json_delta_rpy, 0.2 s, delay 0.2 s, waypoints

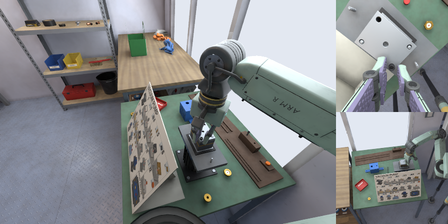R 515 -107 231, 0 0 -100, -56 -83 0, 16. Base. Head 0 42. Camera 239 0 587, 74 0 -67, 0 -100 0

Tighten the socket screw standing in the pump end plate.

{"arm": {"position": {"x": -2.0, "y": -4.0, "z": 0.0}, "rotation": {"roll": 0.0, "pitch": -0.1, "yaw": 31.3}, "grip": 0.00}, "base": {"forward": -0.5, "left": 0.6, "turn_left": 0.0}, "head": {"pan": -0.2, "tilt": 0.0}}
